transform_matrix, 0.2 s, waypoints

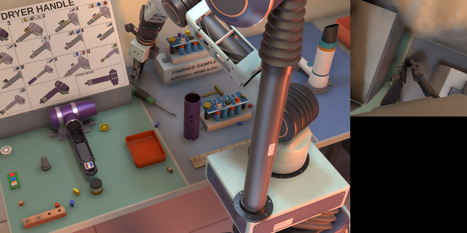R 690 144 27, 22 15 -96, 59 -81 1, 13. Base. Camera -633 562 1125, 67 -29 -68, -39 -92 0
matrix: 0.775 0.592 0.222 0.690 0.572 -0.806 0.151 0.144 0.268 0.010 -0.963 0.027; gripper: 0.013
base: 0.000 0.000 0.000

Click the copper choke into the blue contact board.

matrix: 0.775 0.592 0.222 0.690 0.572 -0.806 0.151 0.144 0.268 0.009 -0.963 0.044; gripper: 0.000
